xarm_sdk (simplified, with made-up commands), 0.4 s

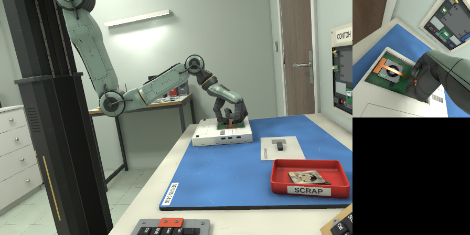R 565 132 34, -7 -2 -100, 100 -2 -7, 3, tips 22 40 129, 24 72 131, 8 53 89, -13 48 80. Base. Camera 723 -813 273, -36 91 -19, 93 34 -14
arm.set_servo_cartesian([565.3, 132.1, 33.9, -176.1, 1.0, 89.2])
arm.set_gripper_position(23)
arm.move_thumb(21.9, 40.3, 128.6)
arm.move_index(23.9, 72.2, 130.8)
arm.move_middle(8.2, 52.7, 88.9)
arm.move_ring(-13.5, 48.4, 79.7)
base.move(0.0, 0.0, 0.0)

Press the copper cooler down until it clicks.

arm.set_servo_cartesian([570.4, 97.4, 35.8, -180.0, 0.1, 92.5])
arm.set_gripper_position(25)
arm.move_thumb(21.8, 40.4, 128.6)
arm.move_index(23.7, 72.1, 130.7)
arm.move_middle(8.2, 52.8, 89.1)
arm.move_ring(-13.5, 48.4, 79.9)
base.move(-0.2, 0.0, 0.0)
